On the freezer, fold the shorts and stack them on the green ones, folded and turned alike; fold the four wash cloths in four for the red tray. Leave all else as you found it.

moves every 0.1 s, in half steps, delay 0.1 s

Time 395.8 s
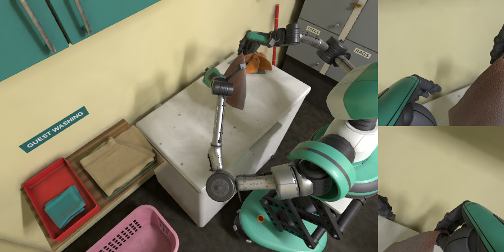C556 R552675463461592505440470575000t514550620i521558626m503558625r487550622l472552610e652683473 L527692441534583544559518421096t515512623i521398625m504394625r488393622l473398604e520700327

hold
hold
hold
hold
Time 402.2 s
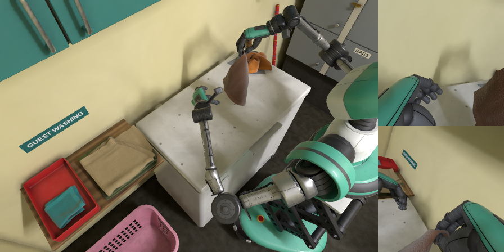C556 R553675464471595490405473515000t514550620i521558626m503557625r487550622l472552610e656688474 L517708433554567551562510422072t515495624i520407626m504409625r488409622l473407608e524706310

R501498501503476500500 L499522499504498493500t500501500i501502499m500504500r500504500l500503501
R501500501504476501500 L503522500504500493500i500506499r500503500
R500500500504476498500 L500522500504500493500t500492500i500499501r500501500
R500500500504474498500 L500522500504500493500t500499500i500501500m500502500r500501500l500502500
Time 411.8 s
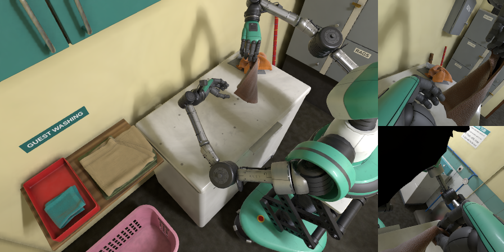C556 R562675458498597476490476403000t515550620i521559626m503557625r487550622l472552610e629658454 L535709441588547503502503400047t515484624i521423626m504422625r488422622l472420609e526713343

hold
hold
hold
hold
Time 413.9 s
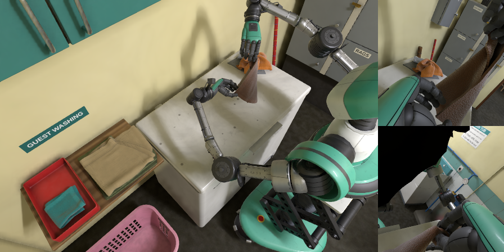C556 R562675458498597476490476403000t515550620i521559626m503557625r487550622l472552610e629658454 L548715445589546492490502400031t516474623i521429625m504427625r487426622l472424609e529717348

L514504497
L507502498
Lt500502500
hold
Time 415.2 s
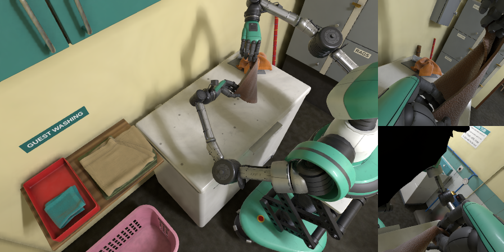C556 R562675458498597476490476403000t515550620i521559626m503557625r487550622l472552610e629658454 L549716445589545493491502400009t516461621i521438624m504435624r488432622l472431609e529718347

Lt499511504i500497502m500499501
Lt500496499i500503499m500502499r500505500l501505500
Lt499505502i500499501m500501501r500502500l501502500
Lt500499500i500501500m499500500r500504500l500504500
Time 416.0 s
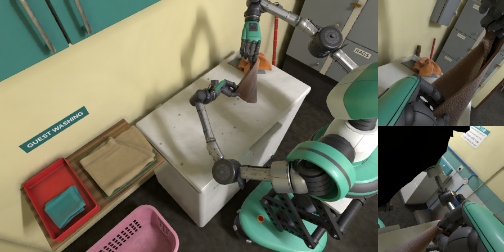C556 R562675458498597476490476403000t515550620i521559626m503557625r487550622l472552610e629658454 L549716445589545492491502400009t516463623i521440625m504437625r488439622l472437609e529718347

Lt500503501i500498501m500499501r500499500l500499500
Lt501495499i500502500m500502500r500502500l500502500
Lt503481491i499512496m500506498r500503500l500503500
Lt505465480i499521491m501512495
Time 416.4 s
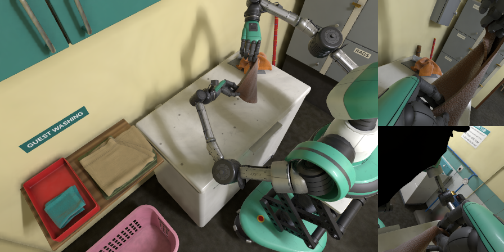C556 R562675458498597476490476403000t515550620i521559626m503557625r487550622l472552610e629658454 L549716445589545492491502400006t516460623i521441625m504438625r488440622l472438609e529718347

Li499520491r500503500l500503500
Lt504469481i499521491m500508497
Lr500502500l500502500
Lt505470481i500522490m500508497
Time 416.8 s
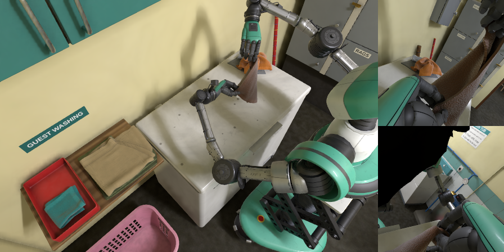C556 R562675458498597476490476403000t515550620i521559626m503557625r487550622l472552610e629658454 L549716445589545493491502400000t515453621i518442625m504444623r488445622l472443609e529718347

Lt506469481m501508497r500502500l500502500
Li502523490
Lm501509496
Li499524489m501509496r500501500l501501500
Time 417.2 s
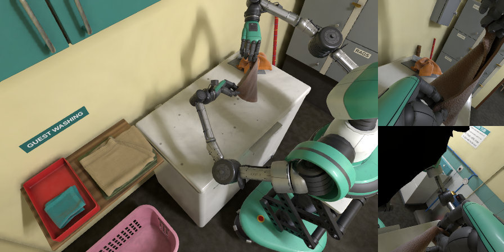C556 R562675458498597476490476403000t515550620i521559626m503557625r487550622l472552610e629658454 L549716445589545492491502400000t517452621i522442625m504445624r488447622l472445609e529718347

Lt503469480r500501500l501501500
hold
Li498525489l500501500
Lr500501500
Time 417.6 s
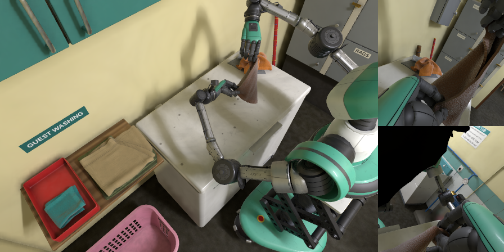C556 R562675458498597476490476403000t515550620i521559626m503557625r487550622l472552610e629658454 L549716445589545492491502400000t517452621i521441625m504446623r488448622l473446609e529718347

hold
Lm501508496
hold
hold
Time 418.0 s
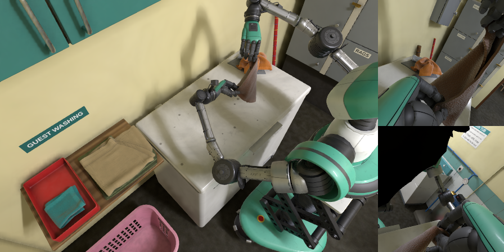C556 R562675458498597476490476403000t515550620i521559626m503557625r487550622l472552610e629658454 L549716445589545492491502400000t517452621i521442625m504446623r488448622l472446609e529718347

hold
hold
hold
hold
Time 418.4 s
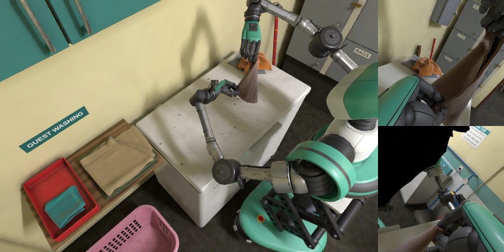C556 R562675458498597476490476403000t515550620i521559626m503557625r487550622l472552610e629658454 L549716445589545492491502400000t517452621i521442625m504446623r488448622l472446609e529718347

hold
hold
hold
hold
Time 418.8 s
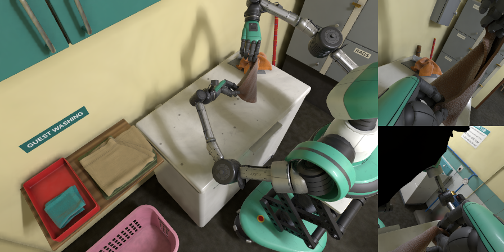C556 R562675458498597476490476403000t515550620i521559626m503557625r487550622l472552610e629658454 L549716445589545492491502400000t517452621i521442625m504446623r488448622l472446609e529718347

hold
hold
hold
hold
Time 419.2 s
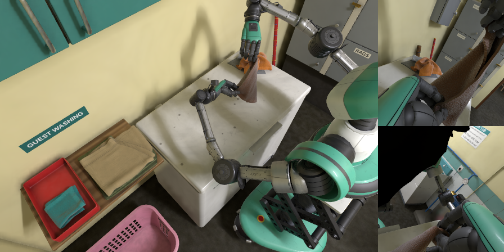C556 R562675458498597476490476403000t515550620i521559626m503557625r487550622l472552610e629658454 L549716445589545492491502400000t517452621i521442625m504446623r488448622l472446609e529718347

hold
hold
hold
hold
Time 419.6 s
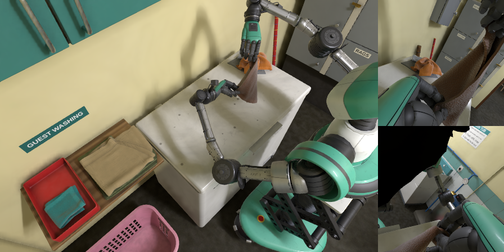C556 R562675458498597476490476403000t515550620i521559626m503557625r487550622l472552610e629658454 L549716445589545492491502400000t517452621i521442625m504446623r488448622l472446609e529718347

hold
hold
hold
R502504504496508502500 L493492493499492507500
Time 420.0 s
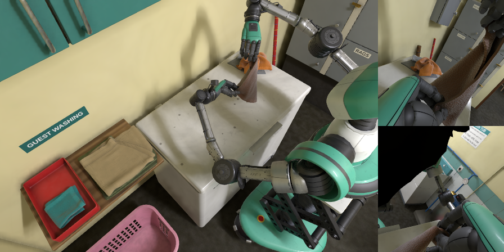C556 R562675458498597476490476403000t515550620i521559626m503557625r487550622l472552610e629658454 L549716445589545492491502400000t517452621i521442625m504446623r488448622l472446609e529718347

R503506508493518502500 L485484489501484514500
R506506511492522503500e547512543 L484480488502482518500
R505506510492520503500e544524538 L485480489501482520500
R503508511493520505500e541522535 L484480491499482518500
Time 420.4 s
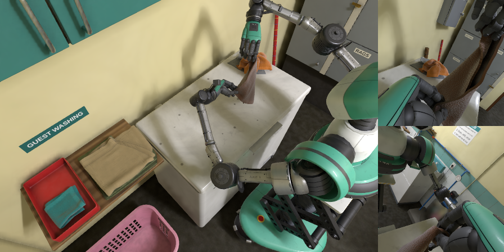C556 R562676459494596472481472406000t515550620i521559626m503557625r487550622l472552610e636659460 L547714443585553500499502400000t517452621i521442625m504446623r488448622l472446609e527717342

R503510511494520503500e542522531 L483480492501484517500
R503510511493520502500e538524527 L485482492501484517500t504469480
R502508513492520503500e534526525 L485480492501484517500
R502510513492520503500e535528521 L484480494499484518500
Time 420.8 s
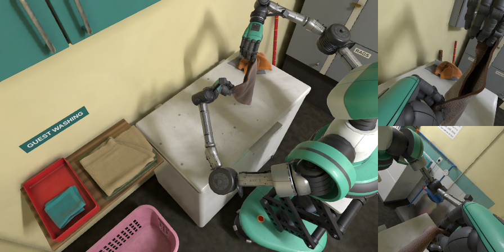C556 R562679462487594468466466412000t515550620i521559626m503557625r487550622l472552610e646666468 L542710442575565512513503401000t517452621i521441626m504446623r488448622l472446609e524712334

R503512511492520503500e534534523 L484480494499484518500
R503510511493518502500e531534517 L487480494501484517500
R502512513493518502500e530532514 L487484494501484517500
R502508513494518503500e532528513 L486480495499484518500
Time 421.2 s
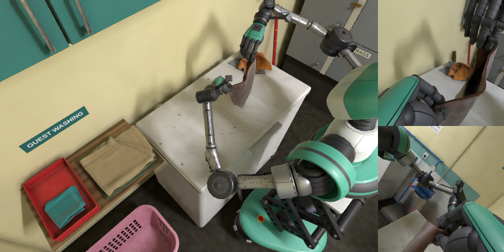C556 R562681465481592465455460420000t515550620i521559626m503557625r487550622l472552610e652672472 L539706441564574521525506403000t517452621i521441626m504446624r488448622l472446609e522707330

R503512511494518503500e529532513 L487482496498484517500
R502512513494518503500e529532510 L487480499497484519500
R502514513494518503500e526526510 L486482501497484519500
R502514513494518503500e527524509 L486482501497484519500
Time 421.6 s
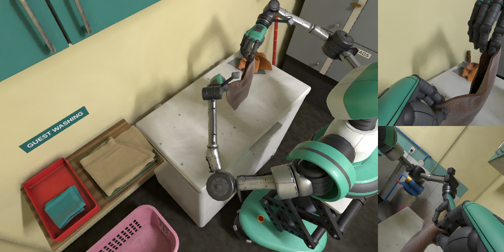C556 R563684467474590465445456429000t515550620i521559626m503557625r487550622l472552610e658679474 L535703441550582526535508407000t517452621i521441626m504446624r488448622l472446609e521703329

R502514515496518504500e531522507 L486482501495484520500
R502514515496518504500 L486480503494484519500
R503514514496518504500 L487482505494484519500
R502514513496518504500 L486482506492484520500
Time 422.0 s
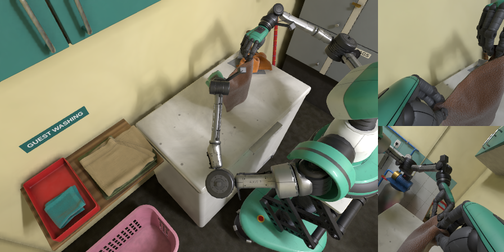C556 R563687471467588466438452438000t515550620i521559626m503557625r487550622l472552610e665683475 L531699441535589528545510411000t517452621i521441626m504446624r488448622l472446609e520699331

R502514515496516504500 L486480506490484520500
R502516515497516506500 L485482508490484520500
R502516515499518504500 L486482509491484519500
R502518515499518504500 L486482509491484519500
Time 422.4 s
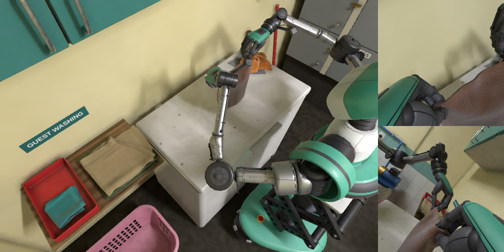C556 R563690474460586468432449447000t515550620i521559626m503557625r487550622l472552610e671686476 L527696443518595525554512417000t517451621i521441626m504446624r488448622l472446609e519694337

R501516514499516504500 L486482509491484519500
R500508508 L492488506494490513500
R500502503
hold
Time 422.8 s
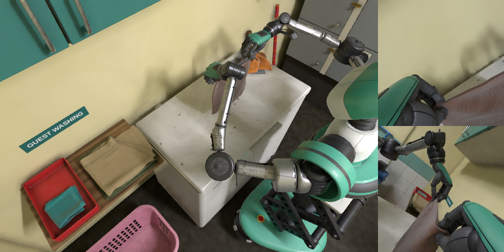C556 R563693477455585471429447454000t515550620i521558626m503557625r487550622l472552610e674687476 L525693444506598521560513421000t517451621i521441626m504446624r488448622l472446609e520690341

hold
hold
hold
hold
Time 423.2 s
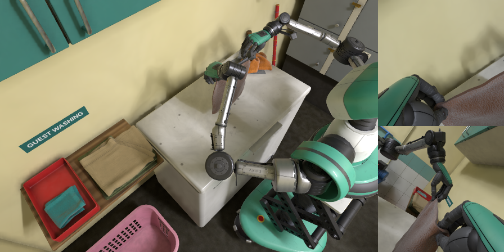C556 R563693477455585471429447454000t515550620i521558626m503557625r487550622l472552610e674687476 L525693444506598521560513421000t517451621i521441626m504446624r488448622l472446609e520690341

R500498500500502500500
hold
hold
hold
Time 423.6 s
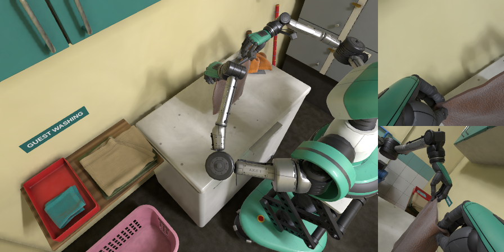C556 R563693477455585472429447454000t515550620i521558626m503557625r487550622l472552610e674687476 L525693444506598521560513421000t517451621i521441626m504446624r488448622l472446609e520690341

hold
hold
hold
hold
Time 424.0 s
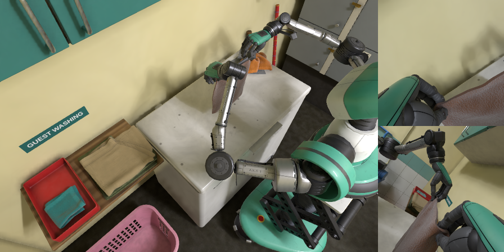C556 R563693477455585472429447454000t515550620i521558626m503557625r487550622l472552610e674687476 L525693444506598521560513421000t517451621i521441626m504446624r488448622l472446609e520690341

hold
hold
hold
hold
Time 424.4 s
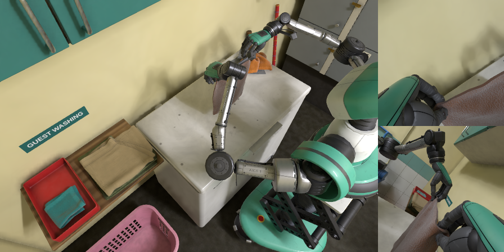C556 R563693477455585472429447454000t515550620i521558626m503557625r487550622l472552610e674687476 L525693444506598521560513421000t517451621i521441626m504446624r488448622l472446609e520690341

hold
hold
hold
hold
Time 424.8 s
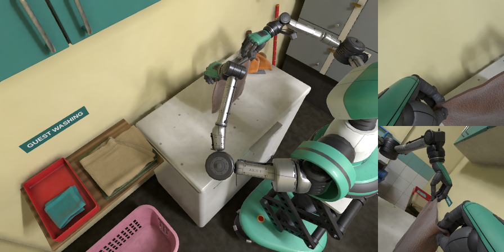C556 R563693477455585472429447454000t515550620i521558626m503557625r487550622l472552610e674687476 L525693444506598521560513421000t517451621i521441626m504446624r488448622l472446609e520690341

hold
hold
hold
hold
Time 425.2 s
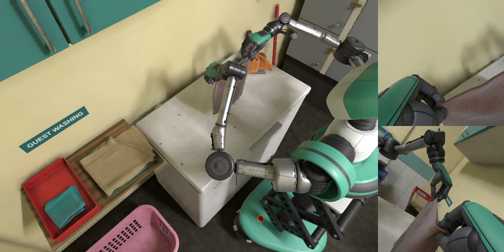C556 R563693477455585472429447454000t515550620i521558626m503557625r487550622l472552610e674687476 L525693444506598521560513421000t517451621i521441626m504446624r488448622l472446609e520690341

hold
hold
hold
hold
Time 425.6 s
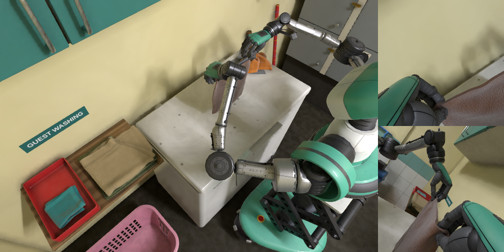C556 R563693477455585472429447454000t515550620i521558626m503557625r487550622l472552610e674687476 L525693444506598521560513421000t517451621i521441626m504446624r488448622l472446609e520690341

hold
R485500519 L485500516
R471502538500502497500 L469502534499500501500e504490522
R464504546 L464504543497500503500
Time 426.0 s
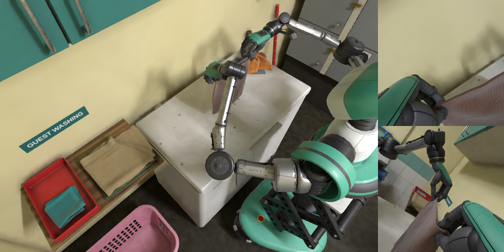C556 R561693479455585472429447454000t515550620i521558626m503557625r487550622l472552610e670687476 L523693446506598521560513421000t517451621i521441626m504446624r488448622l472446609e520690344

R467504543501504499500 L465504538
R472504537501504499500 L472504534500500503500
R477504531 L477502528
R480506528501502499500e463486493 L478504524
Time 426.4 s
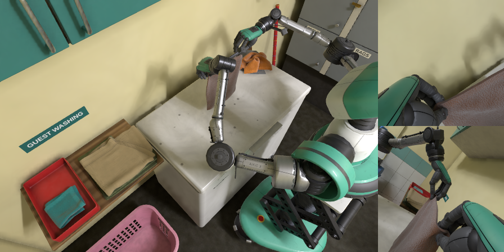C556 R554694488457586473427449456000t515550620i521558626m503557625r487550622l472552610e659686475 L516694454504598519559513421000t517451621i521441626m504446624r488448622l472446609e522688350

R481506526 L480506522500498503500
R484508521501502499500 L484506518
R488510516 L488506513
R493508510503502500500 L492508509
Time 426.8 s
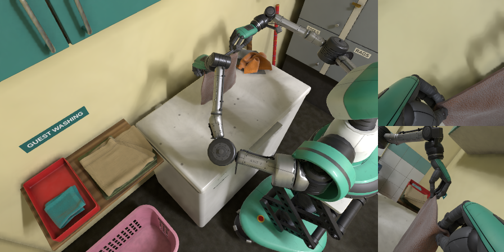C556 R550696493457586473426450456000t515550620i521558626m503557625r487550622l472552610e653684473 L511695459503598519560514421000t517451621i521441626m504446624r488448622l472446609e523688353

R497508506 L496510504
R499514501500502500500 L500512500
R501518499 L503516497
R504520496 L504522496
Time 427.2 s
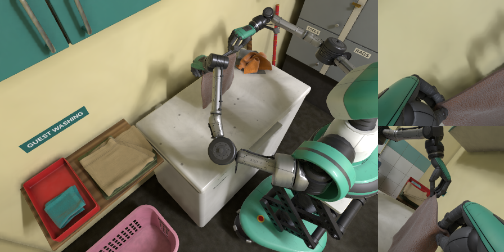C556 R549699495457587474425450456000t515550620i521558626m503557625r487550622l472552610e653685473 L511698460503598520560514421000t517451621i521441626m504446624r488448622l472446609e523690353

R505524494 L505526494
R507528493 L507528493
R509528490 L508528491
R512530487 L512530487
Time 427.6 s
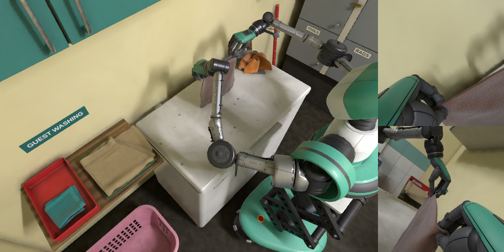C556 R550704493457587474425450456000t515550620i521558626m503557625r487550622l472552610e656689474 L512704458503598520560514421000t517451621i521441626m504446624r488448622l472446609e522693350

R516530482 L515530481499502499500
R522532476 L520532475497502497500
R524532471e546514506 L524530471497500497500e494508471
R528532466 L527532468496500499500
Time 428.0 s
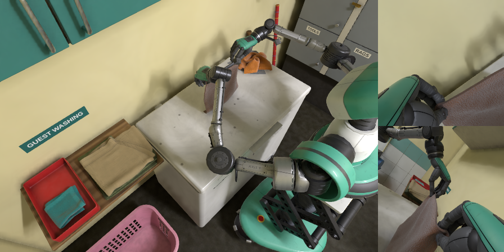C556 R554711489457587475425450456000t515550620i521558626m503557625r487550622l472552610e664693475 L515711454504598518559512420000t517451621i521441626m504446624r488448622l472446609e521696345

R530532465 L528532466496500499500
R530532467 L530534467496500496500
R528532469 L528532469
R527532470 L525530469497502497500
